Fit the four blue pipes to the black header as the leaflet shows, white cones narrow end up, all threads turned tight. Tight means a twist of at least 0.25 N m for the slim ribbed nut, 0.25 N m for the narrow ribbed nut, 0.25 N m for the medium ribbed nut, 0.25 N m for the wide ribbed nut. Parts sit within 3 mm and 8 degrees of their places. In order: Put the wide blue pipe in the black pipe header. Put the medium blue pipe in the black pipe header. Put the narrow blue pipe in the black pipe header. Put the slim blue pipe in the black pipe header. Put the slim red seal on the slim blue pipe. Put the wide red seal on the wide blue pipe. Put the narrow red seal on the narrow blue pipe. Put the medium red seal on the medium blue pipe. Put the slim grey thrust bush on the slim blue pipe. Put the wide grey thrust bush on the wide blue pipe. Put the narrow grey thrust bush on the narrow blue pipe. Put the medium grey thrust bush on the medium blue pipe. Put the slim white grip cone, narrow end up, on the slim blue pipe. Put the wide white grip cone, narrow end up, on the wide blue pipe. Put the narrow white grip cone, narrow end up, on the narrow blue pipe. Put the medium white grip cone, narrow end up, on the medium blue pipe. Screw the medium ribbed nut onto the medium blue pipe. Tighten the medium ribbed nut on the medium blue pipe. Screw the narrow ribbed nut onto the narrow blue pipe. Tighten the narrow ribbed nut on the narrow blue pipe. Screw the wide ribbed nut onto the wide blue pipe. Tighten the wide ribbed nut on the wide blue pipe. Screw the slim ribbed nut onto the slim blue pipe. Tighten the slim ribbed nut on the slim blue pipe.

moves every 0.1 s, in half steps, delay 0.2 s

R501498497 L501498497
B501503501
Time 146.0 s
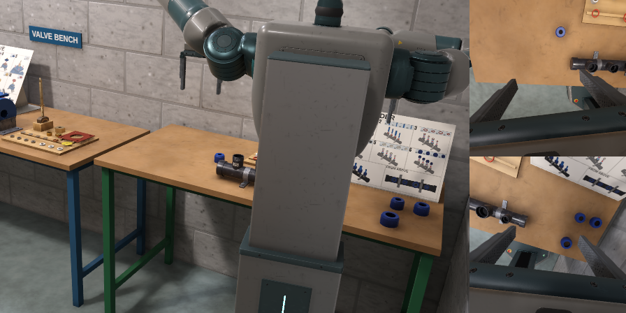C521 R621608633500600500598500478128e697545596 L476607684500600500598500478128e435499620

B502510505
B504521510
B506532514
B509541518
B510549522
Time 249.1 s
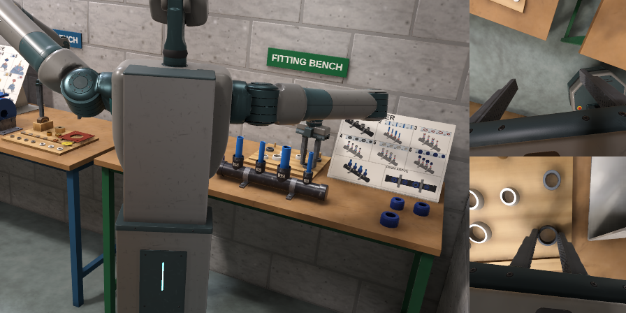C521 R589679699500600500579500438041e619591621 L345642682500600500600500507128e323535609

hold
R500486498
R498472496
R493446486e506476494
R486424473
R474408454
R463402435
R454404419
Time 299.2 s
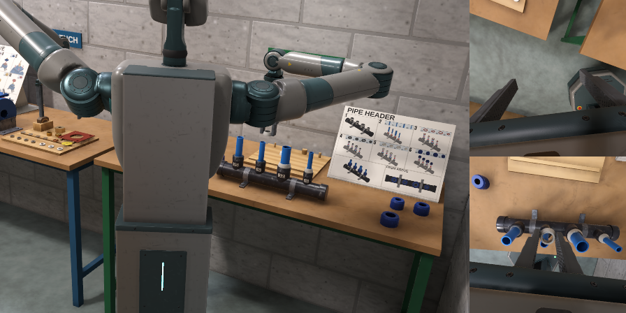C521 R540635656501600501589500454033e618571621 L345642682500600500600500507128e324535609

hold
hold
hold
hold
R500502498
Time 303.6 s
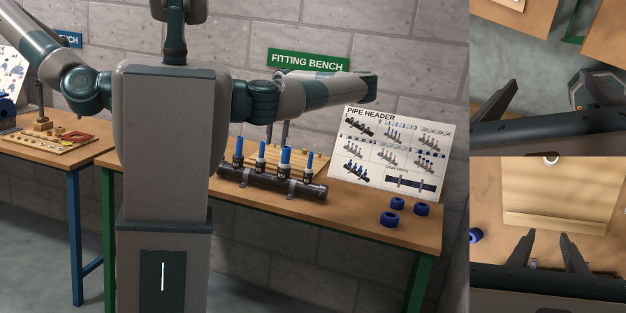C521 R555660699499600499589500454051e610581635 L345642682500600500600500507128e323534609

R549548617e445522564
R547546613e441522563
R542542599
R534536584
R525526560
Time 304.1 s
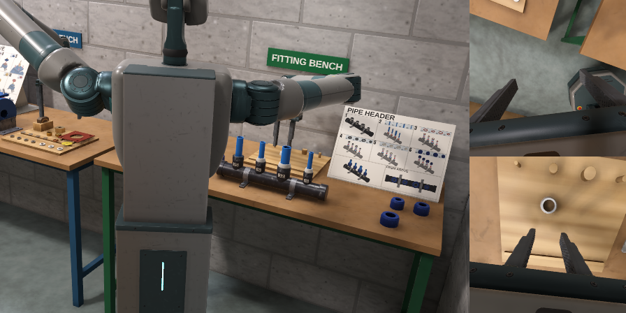C521 R565669723499600499589500454051e599585646 L345642682500600500600500507128e323535609

R515518539
R510510521
hold
R502500502
hold
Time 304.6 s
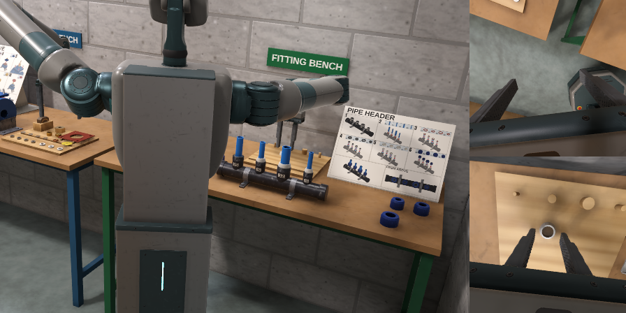C521 R568673731500600500589500454051e594588651 L345642682500600500600500507128e323535609

hold
R500508498
R500518498
R500528498
R500532498
R500528498
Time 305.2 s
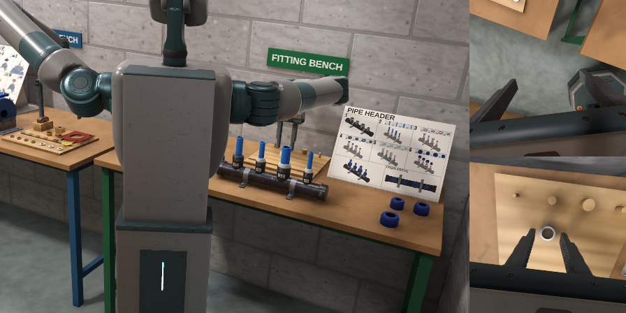C521 R568674732500600500589500454051e593589651 L345642682500600500600500507128e323535609

R500520498
hold
hold
hold
R500500498500500500460
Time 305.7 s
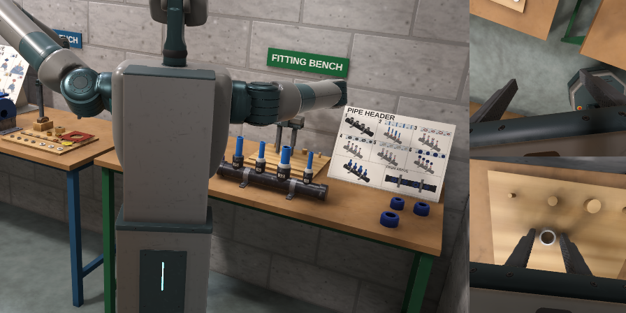C521 R568680732500600500589500454051e593591652 L345642682500600500600500507128e323535609

R500498498500500500460
R500498498500500500461
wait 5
R500486496
R498468494
R489440483
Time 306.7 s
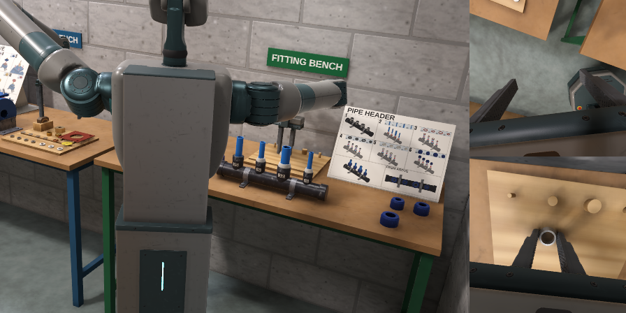C521 R568680732500600500589500454038e593592652 L345642682500600500600500507128e323535609

R475416468
R460402445
R446400424
R437406409e537450461
R428412399e533454463
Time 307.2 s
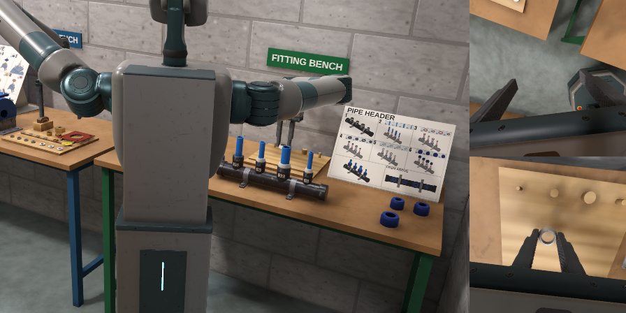C521 R565669728500600501589500454038e597586649 L345642682500600500600500507128e323535609

R424420395e526460470
R422426392e520464474
R419432390
R419436386
R417440384
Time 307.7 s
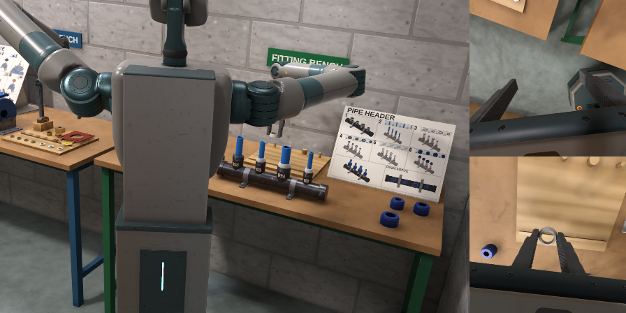C521 R550650707500600501589500454038e605575640 L345642682500600500600500507128e323535609

R417442384
R415448382
R415454382e487468509
R413462382e481466515
R415470384
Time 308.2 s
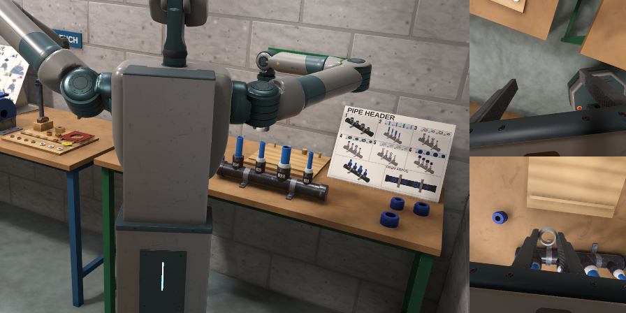C521 R535640686500600501589500454038e606571638 L345642682500600500600500507128e323535609

R424486395
R437502412
R455514439
R473520462
R489516481
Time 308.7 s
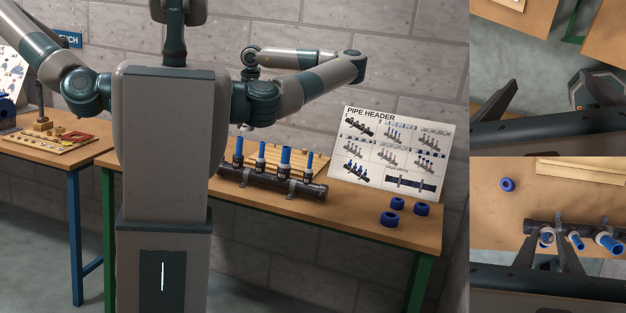C521 R520635665501600501589500454038e601566642 L345642682500600500600500507128e324535609

R495510490
hold
hold
hold
R502502500
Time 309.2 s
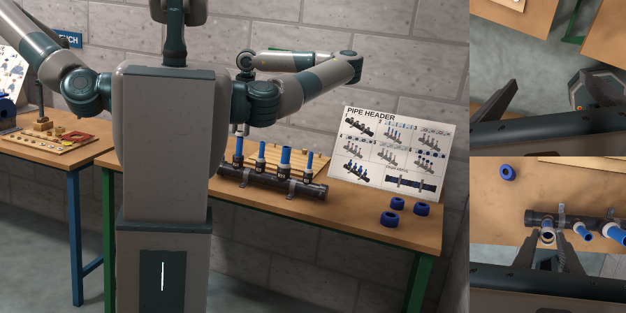C521 R516638660500600500589500454038e600567644 L345642682500600500600500507128e324535609

R502506500
R502512500
R502514498
R502518498
R502524498
R502538498e496518506
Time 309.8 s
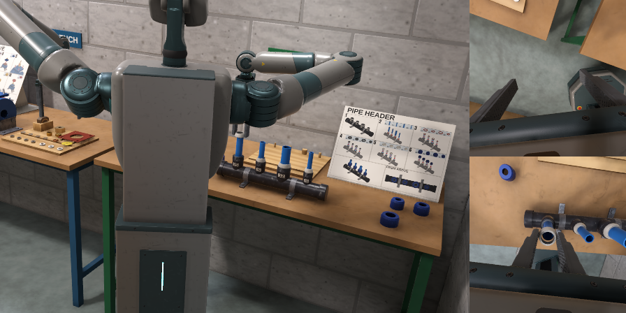C521 R516639661500600500589500454038e600568644 L345642682500600500600500507128e323535609

R502552498e500524506
R500564498
R500570498
R500562498
R502550498
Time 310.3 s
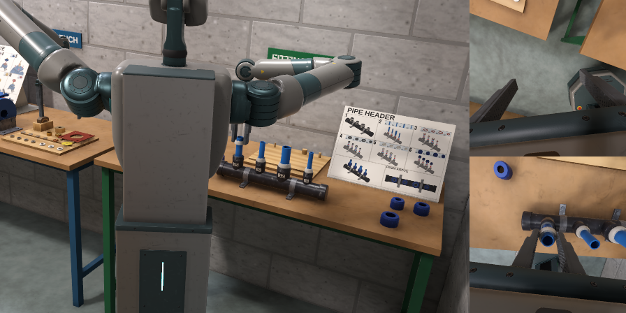C521 R516649661500600500589500454038e599573645 L345642682500600500600500507128e323535609

R502534498
R502522498
hold
hold
hold
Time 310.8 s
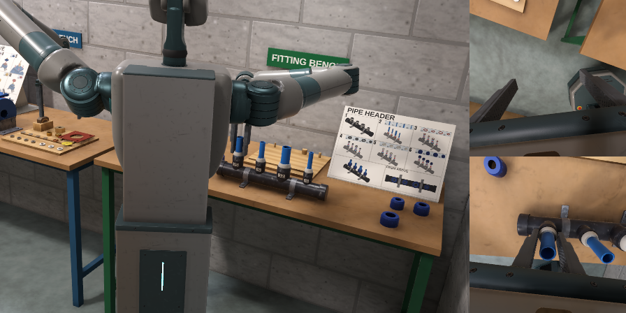C521 R516658661500600500589500454038e599578646 L345642682500600500600500507128e323535609

R500500498500500500512
hold
hold
hold
R500496498
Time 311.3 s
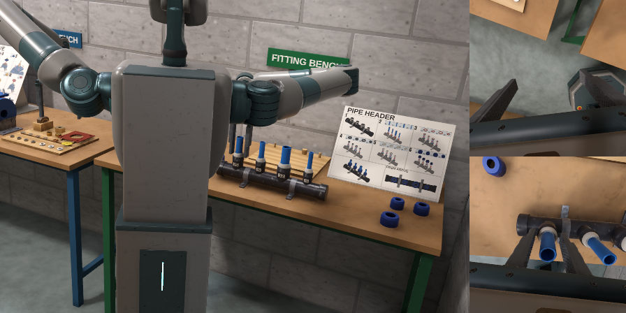C521 R516658660500600500589500454050e599578646 L345642682500600500600500507128e323535609

R500484498
R500468498
R502436498500504500500
R502406498500506500500e503446490
R502386498500510500500e501436488
R506384496500510500500e507434481
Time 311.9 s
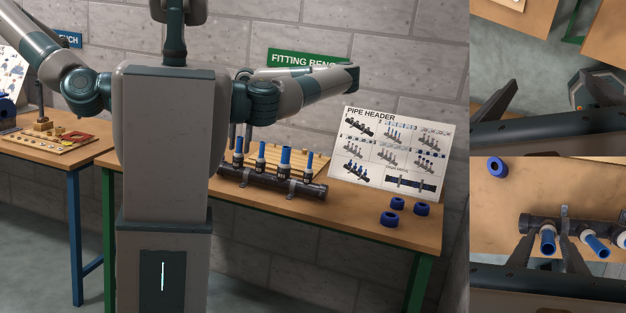C521 R516652661500600500589500453050e599576646 L345642682500600500600500507128e323535609

R529400490500512500500
R557422482500514500517
R592450473500514500500
R620472465500514500500
R637490460500514500500e592532369
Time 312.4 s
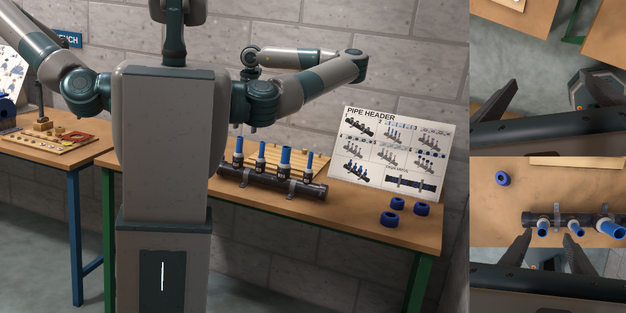C521 R521632659500600500585500447067e603565640 L345642682500600500600500507128e323535609

R643500457500516500500
R645508457500518498500
R645512457500518498500
R645516457500518498500
R645518457500518498500
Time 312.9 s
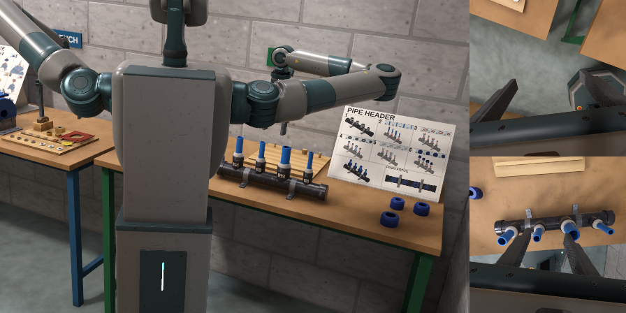C521 R549631652499600501578501438067e622571614 L345642682500600500600500507128e323535609

R643520457498518498500
R643524457498518498500
R643526457500520498500
R643526459500520498500e505552375
R643528457500520498500e499546386
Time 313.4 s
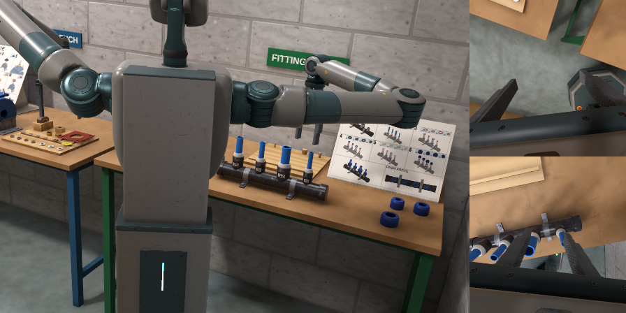C521 R577635644499600500570501429067e631583583 L345642682500600500600500507128e324535609

R643528459500520498500e494542398
R643532459500520498500e491534406
R641532459500520498500e488532421
R641534459500518498500e488520427
R641534459500518498500e489500437
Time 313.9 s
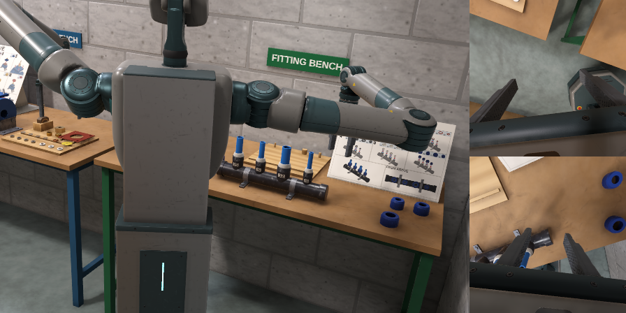C521 R606641637499600500559501419067e632592559 L345642682500600500600500507128e324535609

R641536459500518496500e490496447
R641536459500518496500
R641538461502518496500
R641542461502518498500e494504478
R640544463502516498500e497504490
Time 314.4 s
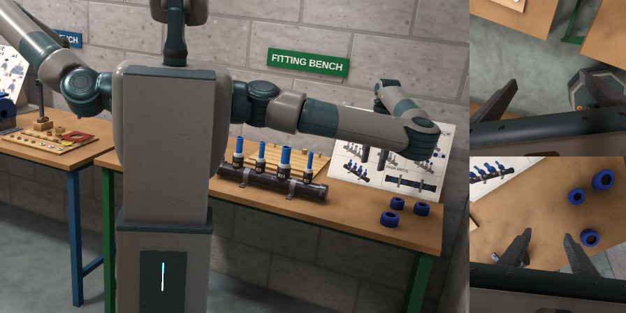C521 R635649629499600500549500413067e629594546 L345642682500600500600500507128e324535609

R638546464500516498500e500504502
R634550464500514496500e503502512
R630552464500514496500
R614554469500512496500
R592550475500512496500
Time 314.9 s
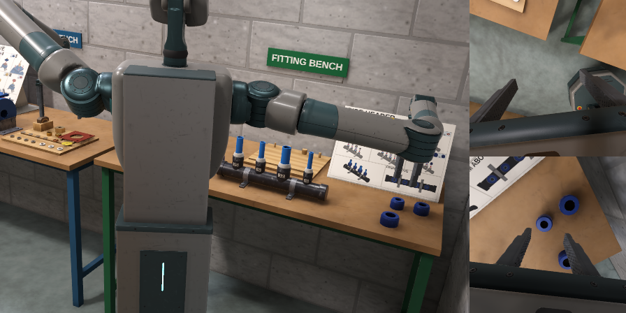C521 R662658622498600500539500408067e629595543 L345642682500600500600500507128e324535609

R563542485500510496500
R537532491500510496500
R518520497
hold
hold
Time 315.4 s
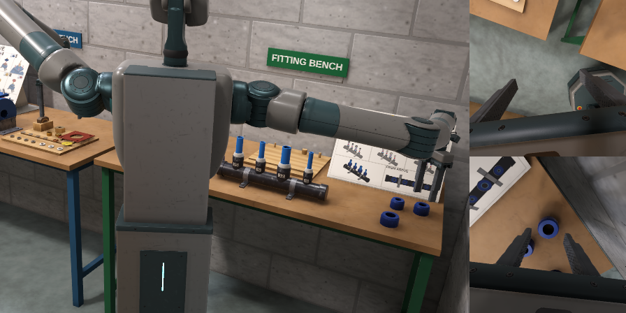C521 R678668618499600499531500405067e630594547 L346642682500600500600500507128e324535609

hold
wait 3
R496496500
hold
hold
hold
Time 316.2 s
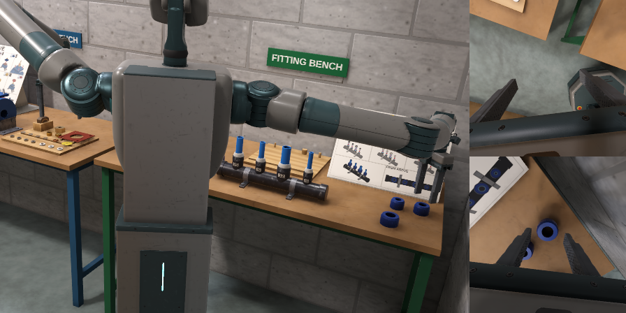C521 R678669618500600500530500405067e630594548 L346642682500600500600500507128e324535609

hold
R500512498e498508500
R500528496e498510500
R500546496e500510506
R500554498e501508508
R498552500
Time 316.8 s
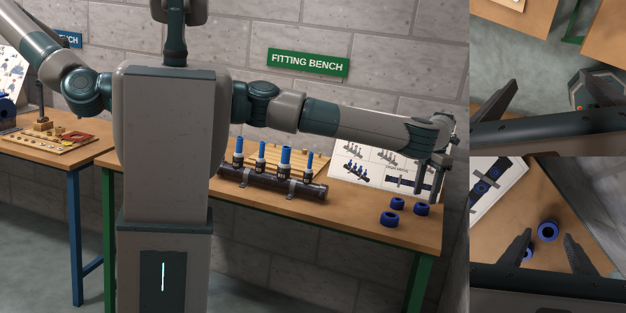C521 R678670618500600500531500405067e630595548 L345642682500600500600500507128e324535609

R498544500
R498532498502500500500
R498520496
hold
R498502498
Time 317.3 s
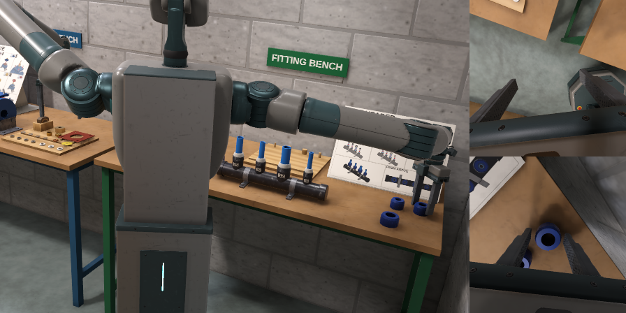C521 R678681618500600500531500405067e630596550 L346642682500600500600500507128e324535609

hold
R498498500500500500460
R500496498500500500460
R500496498500500500460
R500496498500500500490
